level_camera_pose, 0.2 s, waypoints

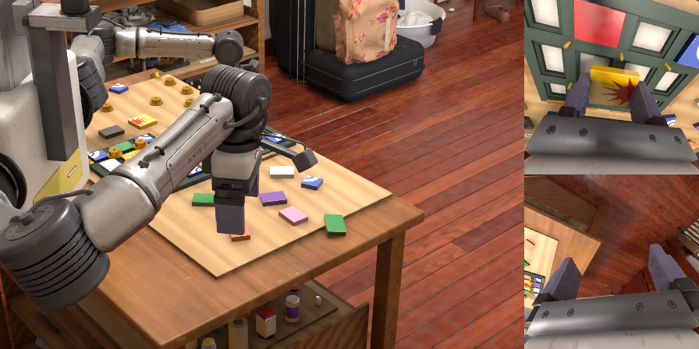R -39 633 1030, 0 100 0, -18 0 -98, 94. L -86 912 1943, 0 100 0, 66 0 -75, 55. Base. Camera 991, 0 49 87, 100 1 0
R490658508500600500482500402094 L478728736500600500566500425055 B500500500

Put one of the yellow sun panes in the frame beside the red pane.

L473731740500600500564500423047
